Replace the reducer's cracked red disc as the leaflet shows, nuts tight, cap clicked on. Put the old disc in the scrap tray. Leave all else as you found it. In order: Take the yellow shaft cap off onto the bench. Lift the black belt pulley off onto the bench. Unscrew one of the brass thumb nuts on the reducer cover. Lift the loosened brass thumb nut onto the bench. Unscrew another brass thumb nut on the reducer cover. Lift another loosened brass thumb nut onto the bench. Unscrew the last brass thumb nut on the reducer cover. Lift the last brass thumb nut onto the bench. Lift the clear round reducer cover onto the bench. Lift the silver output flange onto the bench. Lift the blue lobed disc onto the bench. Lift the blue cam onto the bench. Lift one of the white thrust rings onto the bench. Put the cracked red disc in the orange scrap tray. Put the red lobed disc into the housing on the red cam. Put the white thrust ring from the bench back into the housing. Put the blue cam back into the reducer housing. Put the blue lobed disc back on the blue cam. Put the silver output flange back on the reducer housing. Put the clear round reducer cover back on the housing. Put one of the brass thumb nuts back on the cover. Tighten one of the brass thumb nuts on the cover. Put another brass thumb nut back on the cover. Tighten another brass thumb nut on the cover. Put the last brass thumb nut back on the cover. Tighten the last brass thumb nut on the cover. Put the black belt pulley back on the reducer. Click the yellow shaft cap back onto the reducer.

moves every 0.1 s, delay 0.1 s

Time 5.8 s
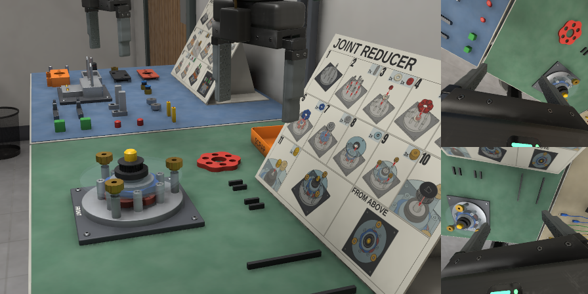C521 R510547409500600500565500424110e481479353 L442549518500600500565500424110e382483501

hold
R500498500 L500498500
R500493500e500493500 L500493500e500493500
R500486500e500485500 L500486500e500485501
R499479500e500479500 L499479500e500479501
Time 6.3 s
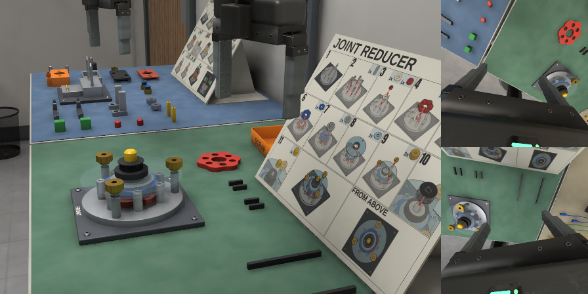C521 R510546409500600500565500424110e481478354 L442548518500600500565500424110e382482500

R499474499e499477501 L499474499e501477497
R499472500e498476501 L500472500e501476495
R500475500e499477501 L500475500e501477497
R500479500e500479500 L500479500e500479500
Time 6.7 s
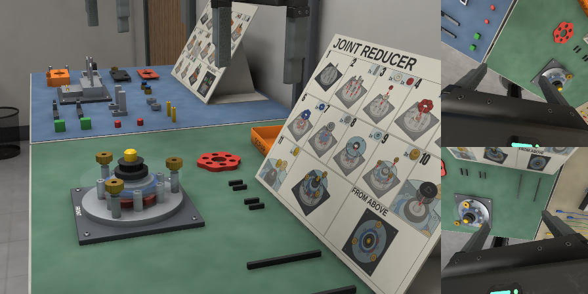C521 R509535409500600500565500424110e480468354 L442536518500600500565500424110e382473499

R500480500e500479500 L500480500e500479501
R500478500e500478500 L500479500e500479501
R500478500e500478500 L499479500e500479501
R500478500e500479500 L499478500e500479500
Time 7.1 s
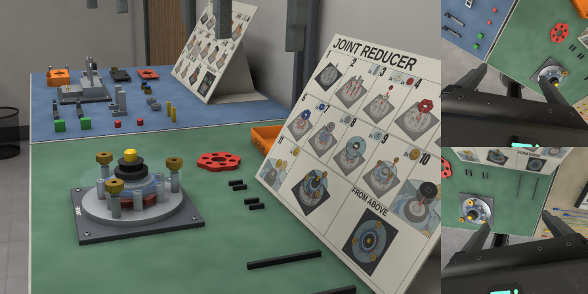C521 R510526409500600500565500424110e480459354 L442527518500600500565500424110e382464499

R500479500e500479500 L500479500e500479500
R500480500e500479500 L500479500e500479500
R500480500e500479500 L500479500e500479500
R500480500e501479499 L500480500e500479501
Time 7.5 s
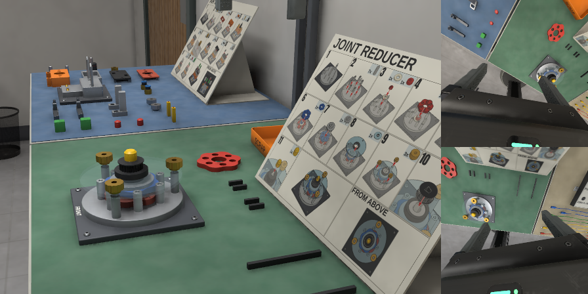C521 R510517409500600500565500424110e480450354 L442518518500600500565500424110e382455499

R499484500e503482498 L500485500e499481505
R499491500e503489498 L500492500e498488505
hold
hold
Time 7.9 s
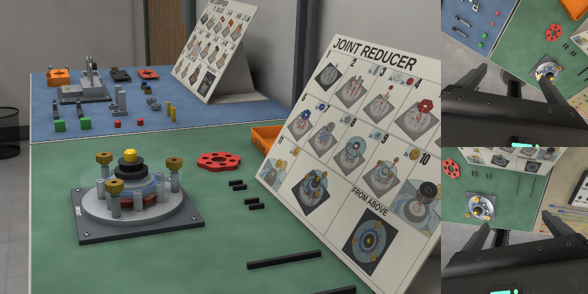C521 R509512408500600500565500424110e481443353 L442513517500600500565500424110e382448501

hold
hold
hold
B500500496
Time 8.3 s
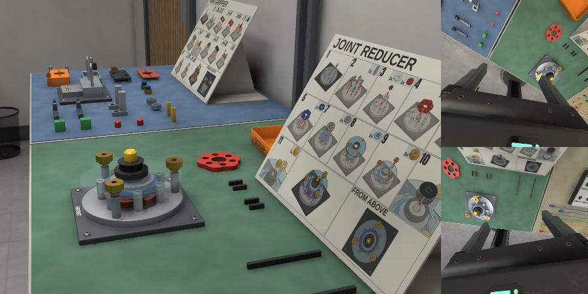C521 R510512409500600500565500424110e481443353 L442513518500600500565500424110e382448501

B500500485
B500500471
R501500497 L501499498 B500500456
L502499497 B500500444
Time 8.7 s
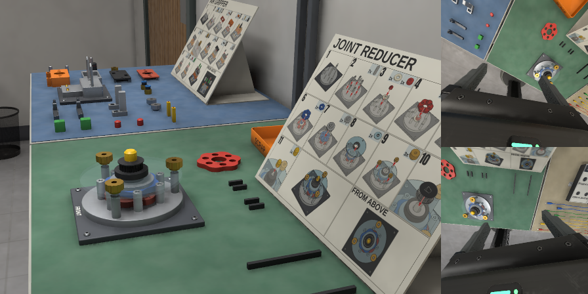C521 R510512400500600500560500420110e479443348 L449513513500600500561500420110e386448500

R501500496 B500500434
L501499497 B500500429
B500500425
B500500425
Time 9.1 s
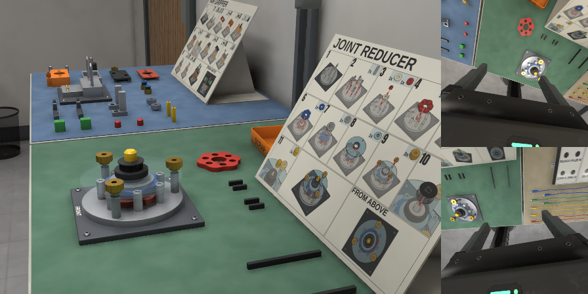C521 R509512369500600500544500410110e469443326 L472513491500600500544500410110e406448491

B500500428
B500500435
B500500442
B500500455
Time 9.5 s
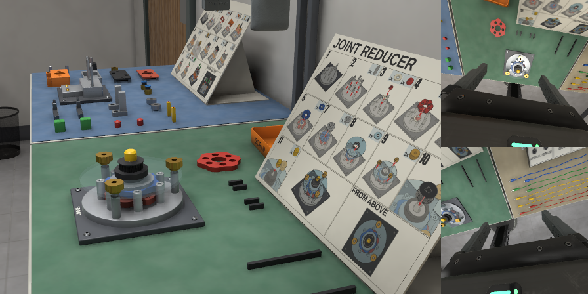C521 R501512337500600500524500403110e453443303 L490513464500600500524500403110e426448478

L499500503 B500500467
R500499503 B500500482
hold
R500500503 L499500503
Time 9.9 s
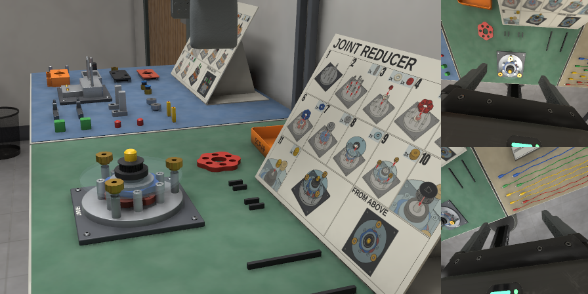C521 R496512325500600500516500401110e443443293 L495513453500600500516500401110e435448470

R500500502
hold
hold
hold
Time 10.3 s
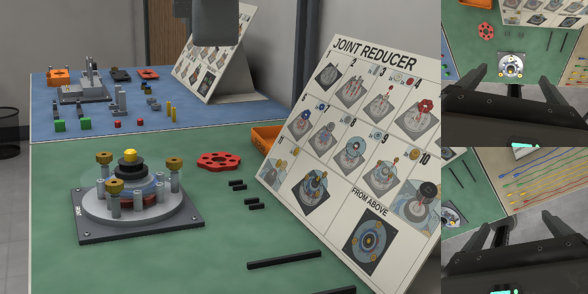C521 R496512326500600500516500401110e443443293 L495513454500600500516500401110e434448471

L496505499500503500460
L492513499500507500460e495497515
L486522499500512500460e495501526
L480529497500517500460
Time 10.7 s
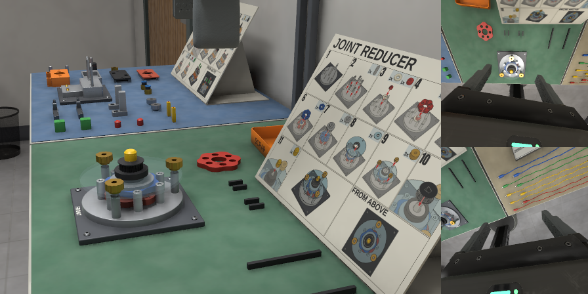C521 R496512326500600500516500401110e443443294 L493517454500600500510500400085e434447474

L475537495500521500460
L472542494500524500472
L471545494499525500500
L471545494499525500500e502517523
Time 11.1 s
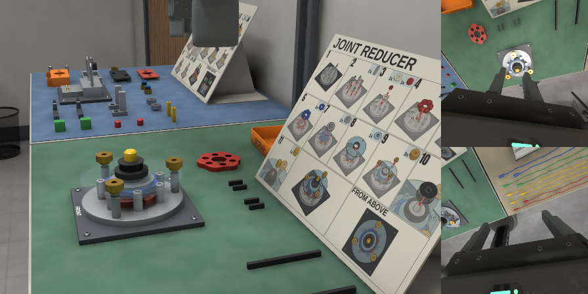C521 R496512326500600500516500401110e443443293 L482533452500600501479501402036e433452487

L470545495500525501500e503517517
L471544495500525501500e505517512
L472544494499525500500
L474543494499523500500
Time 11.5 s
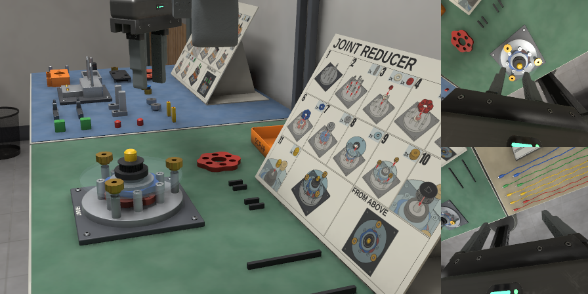C521 R496512326500600500516500401110e443443294 L470552449500600500445500416036e435459495

L480543496500517500500
L488541498500510500500
L495532499500504500500
L498522500
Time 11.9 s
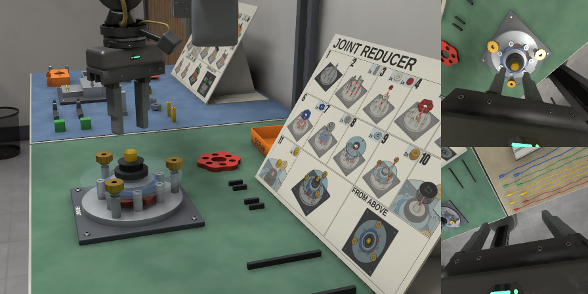C521 R496512326500600500516500401110e443443294 L463569448500600500429500430036e439469497

L499511500
hold
L500500500
Le500497498
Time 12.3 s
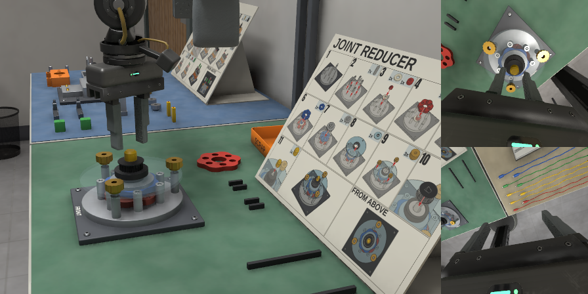C521 R496512326500600500516500401110e443443294 L463573448500600500428500430036e441473496

hold
hold
hold
hold
L499506500
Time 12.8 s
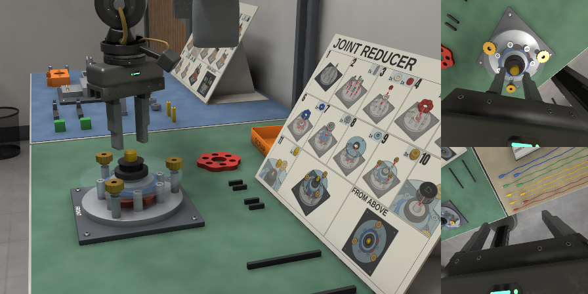C521 R496512326500600500516500401110e443443293 L463573448500600500428500430036e441473496

L500513500
L500515500
L500511500
L499506500
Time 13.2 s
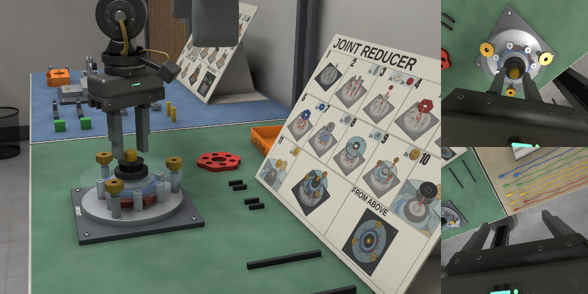C521 R496512326500600500516500401110e443443293 L463578447500600500428500430036e443476496

L500502500
hold
L500500500500500500464
hold
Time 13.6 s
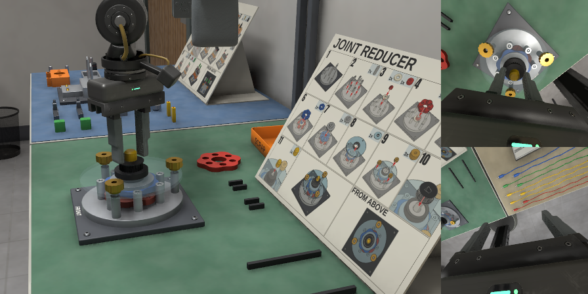C521 R496512326500600500516500401110e443443293 L463579447500600500428500430036e443477496

hold
hold
hold
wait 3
L500493500
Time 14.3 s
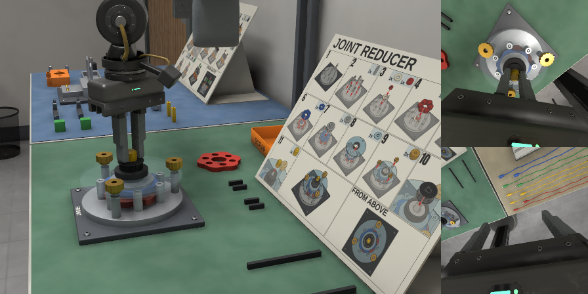C521 R496512326500600500516500401110e443443293 L463579448500600500428500430019e443477496

L500486500500501500500
L501480503500503500500
L502480508500506500500
L505486517500511500500
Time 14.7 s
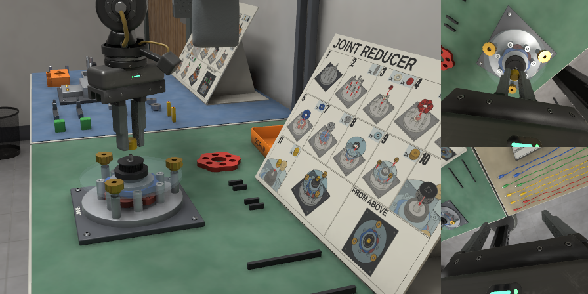C521 R496512326500600500516500401110e443443293 L463573448500600500427500432019e442474497

L508494525500517500500e489492515
L511499533500522500500e488496517
L513500537500525500500e488498518
L513500540500526500500e487502522
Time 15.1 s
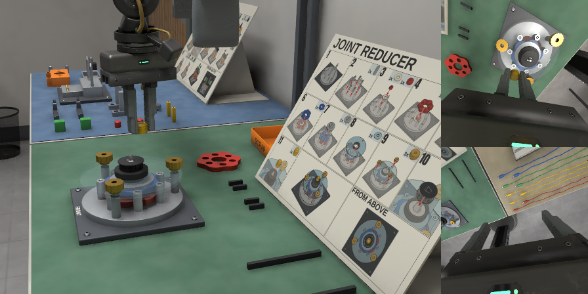C521 R496512326500600500516500401110e443443293 L467571459500600500411500454019e437470502

L513500540500526500500e488508524
L513500540500527500500e489511523
L514501539501527500500e491513520
L512507536501525499500
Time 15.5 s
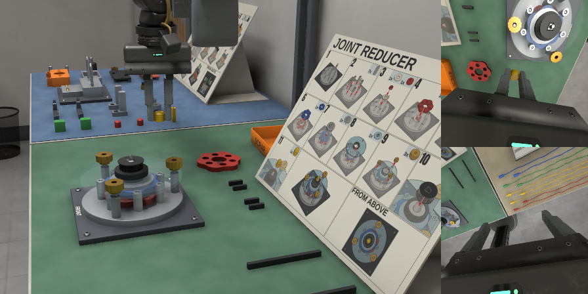C521 R496512326500600500516500401110e443443294 L473571476500600499400500490019e432473512

L510515530500521500500e496516513
L508526521500515500500e501526511
L504538513501509500500e506530506
L502544506501504499500e508528501
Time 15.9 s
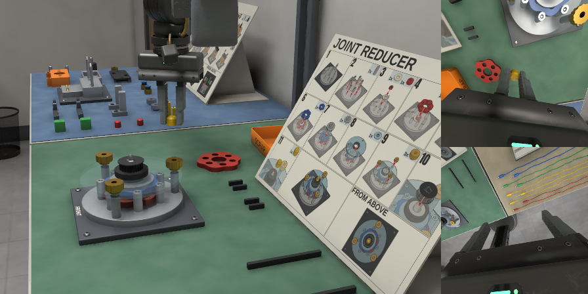C521 R496512326500600500516500401110e443443294 L476577487499600499401499515019e430481518

L501545502500502499500
L500539500
L499532500
L500522500
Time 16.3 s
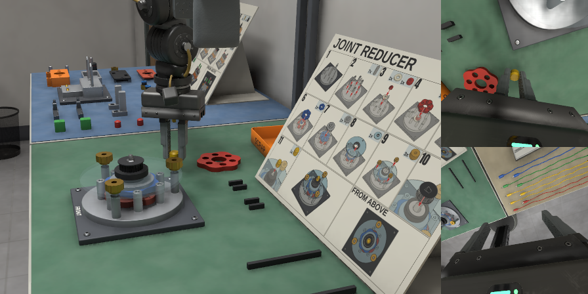C521 R496512326500600500516500401110e443443294 L477596488500600500402500520019e434493518

L500514500
hold
hold
L500501500
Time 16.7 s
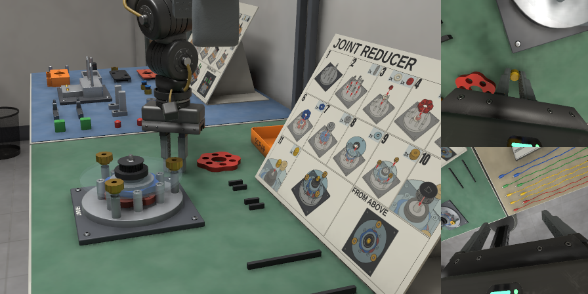C521 R496512326500600500516500401110e443443294 L477601488500600500402500520019e435497517

hold
L500501500500500500517
hold
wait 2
L500498500
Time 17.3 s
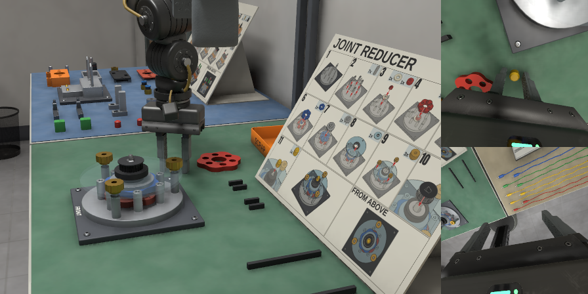C521 R496512326500600500516500401110e443443294 L477601488500600500402500519036e435497517

L500491499
L500483500
L500473500
L499464500
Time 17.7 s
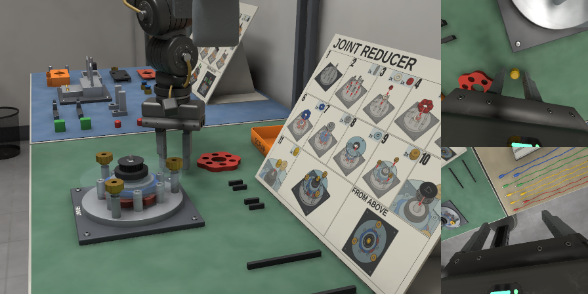C521 R496512326500600500516500401110e443443294 L477598488500600500402500520036e434495518

L499457498500501500500e493470500
L498453495500503500520
L496459488500508501500
L493470481500513501500
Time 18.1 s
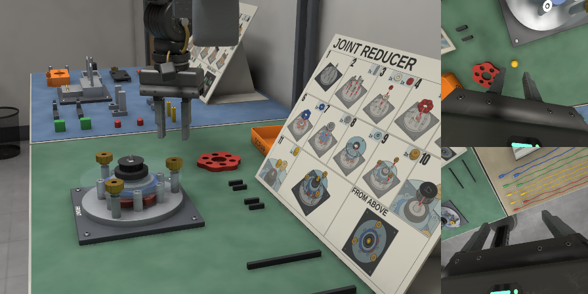C521 R496512326500600500516500401110e443443294 L476581487501600500402501521037e431484518

L491484472500519501500
L489493467500523500500
L488499464500525500500
L487500463500525500500e511492481
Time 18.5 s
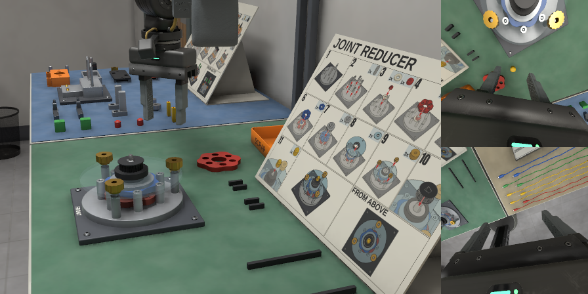C521 R496512326500600500516500401110e443443294 L473573477500600500411500545056e432478515

L487500462500525500500
L487499463500525500500
L487500464500525500500
L488501466500523500500
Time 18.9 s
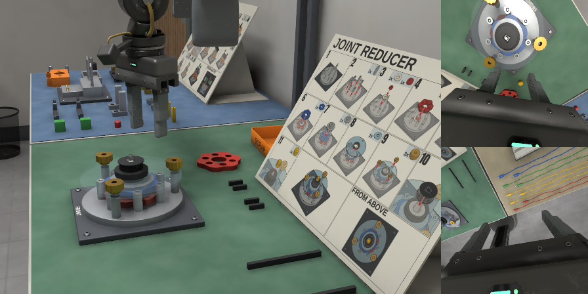C521 R496512326500600500516500401110e443443294 L468573461500600500433500574056e437475506

L490503471500519501500
L492506477499515501500
L496515486499509500500
L498522494500505500500
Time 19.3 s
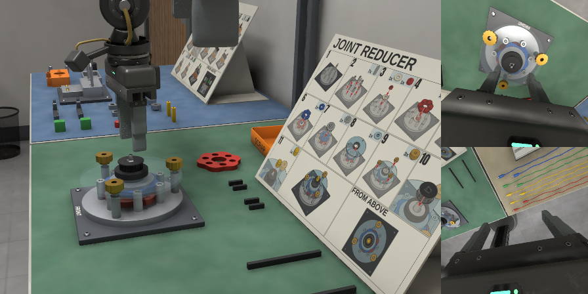C521 R496512326500600500516500401110e443443294 L464574450500600501454499589056e441475498

L499521499
L500515500500500500460e504508498
L500507500499500499460
L499502500500500500460
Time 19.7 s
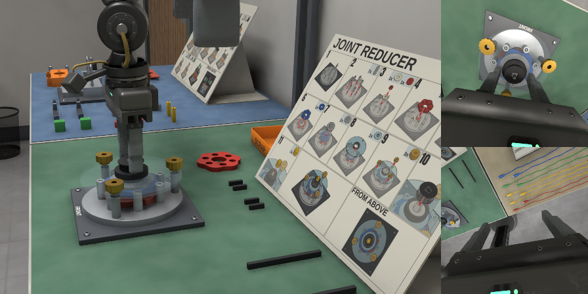C521 R496512326500600500516500401110e443443294 L463582448499600500460499592056e444480496

L499500500500500500460
L500500500500500500490
L500500500500500500490
L500500500500500500490
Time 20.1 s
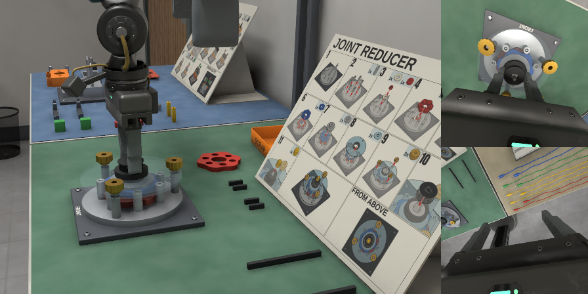C521 R496512326500600500516500401110e443443293 L463583447500600500460500592040e444481496

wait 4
L499494500
L500487500
L500479501
L500475504500501500500
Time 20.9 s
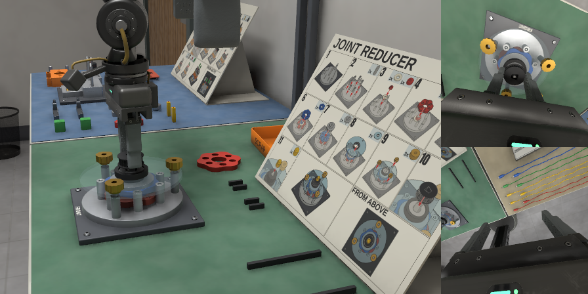C521 R496512326500600500516500401110e443443293 L463580447500600500460500592040e444479496

L501479511500505500500
L503487519500509500500
L505495529500513500500
L507499536500517500500e485496522
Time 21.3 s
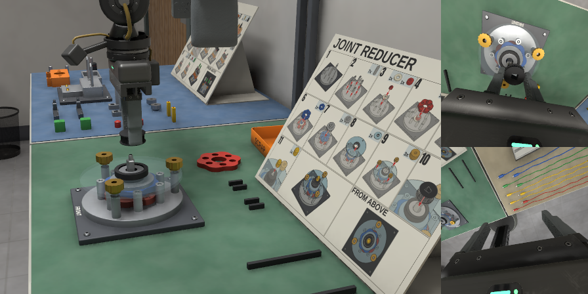C521 R496512326500600500516500401110e443443293 L464572453500600500469500595040e440473500

L508500540500519500500
L508500542500520500500
L507500542500520500500e484508528
L507500542500520500500e484510527
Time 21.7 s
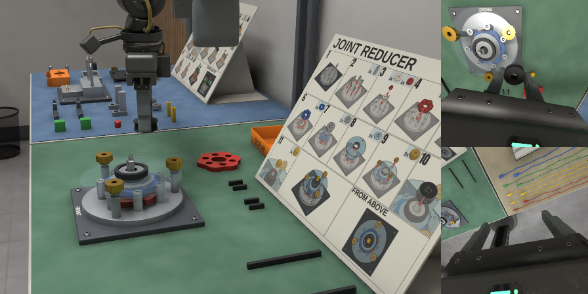C521 R496512326500600500516500401110e443443294 L467572470500600500496500600040e433473510

L508500544500521500500e484509524
L508500543501520500500e485510522
L508499542501520499500
L507501542501520500500
